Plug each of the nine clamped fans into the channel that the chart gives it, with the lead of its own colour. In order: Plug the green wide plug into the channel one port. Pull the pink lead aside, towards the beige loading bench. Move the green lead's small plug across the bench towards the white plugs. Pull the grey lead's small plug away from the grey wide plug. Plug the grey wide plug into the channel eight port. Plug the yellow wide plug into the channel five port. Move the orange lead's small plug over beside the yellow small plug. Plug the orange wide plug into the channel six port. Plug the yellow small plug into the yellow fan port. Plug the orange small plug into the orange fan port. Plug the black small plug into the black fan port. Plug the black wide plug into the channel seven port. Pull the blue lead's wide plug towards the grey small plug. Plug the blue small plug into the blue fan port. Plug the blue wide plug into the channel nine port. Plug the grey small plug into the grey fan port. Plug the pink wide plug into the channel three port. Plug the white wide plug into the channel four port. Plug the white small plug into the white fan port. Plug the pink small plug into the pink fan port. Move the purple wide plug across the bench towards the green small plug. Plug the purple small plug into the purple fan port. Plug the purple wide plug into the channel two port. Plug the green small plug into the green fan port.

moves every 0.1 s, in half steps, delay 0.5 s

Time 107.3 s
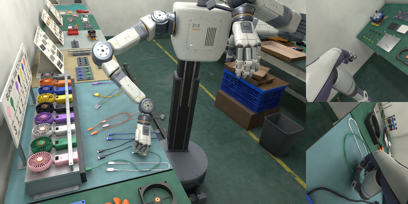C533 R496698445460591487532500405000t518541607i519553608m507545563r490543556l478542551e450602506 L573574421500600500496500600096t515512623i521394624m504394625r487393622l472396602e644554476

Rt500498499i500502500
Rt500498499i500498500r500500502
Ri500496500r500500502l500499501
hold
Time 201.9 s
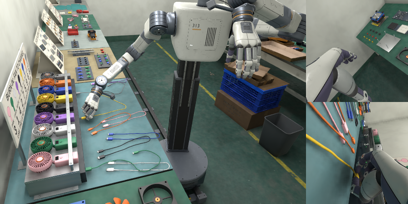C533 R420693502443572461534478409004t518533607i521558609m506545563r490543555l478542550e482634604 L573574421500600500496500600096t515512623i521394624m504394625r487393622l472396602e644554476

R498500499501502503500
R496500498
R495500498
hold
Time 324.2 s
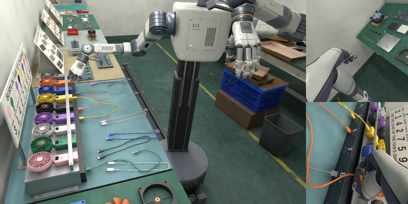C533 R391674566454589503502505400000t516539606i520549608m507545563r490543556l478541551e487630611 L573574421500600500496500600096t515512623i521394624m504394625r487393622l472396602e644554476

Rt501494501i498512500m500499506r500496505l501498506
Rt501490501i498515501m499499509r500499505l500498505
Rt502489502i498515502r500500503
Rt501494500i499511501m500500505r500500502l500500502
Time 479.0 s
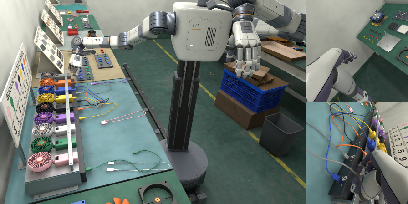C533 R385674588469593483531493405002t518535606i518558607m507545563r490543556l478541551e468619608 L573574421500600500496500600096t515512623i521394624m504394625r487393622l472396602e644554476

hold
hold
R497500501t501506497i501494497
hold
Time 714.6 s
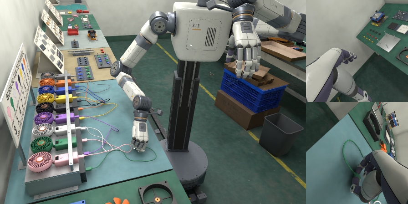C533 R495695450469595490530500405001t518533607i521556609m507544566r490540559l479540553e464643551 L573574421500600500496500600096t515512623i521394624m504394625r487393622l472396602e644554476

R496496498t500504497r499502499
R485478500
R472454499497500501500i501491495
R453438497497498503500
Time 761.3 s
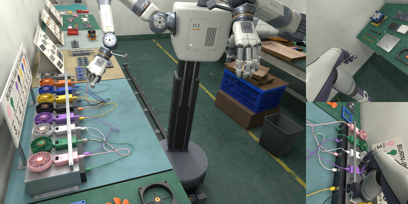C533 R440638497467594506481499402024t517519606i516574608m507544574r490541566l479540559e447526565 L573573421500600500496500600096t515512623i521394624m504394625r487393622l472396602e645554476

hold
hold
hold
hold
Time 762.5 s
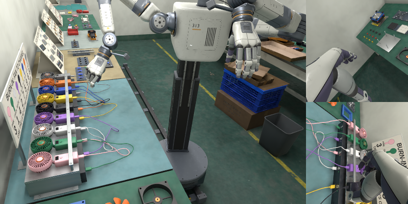C533 R439638497466594507480500402024t517519606i516574608m507544574r490541566l479540559e447525565 L573574421500600500496500600096t515512623i521394624m504394625r487393622l472396602e644554476

hold
hold
hold
hold
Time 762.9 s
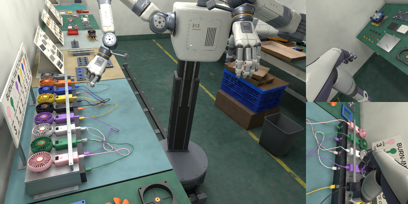C533 R439638497466594507480500402024t517519606i516574608m507544574r490541566l479540559e447525565 L573574421500600500496500600096t515512623i521394624m504394625r487393622l472396602e644554476

done
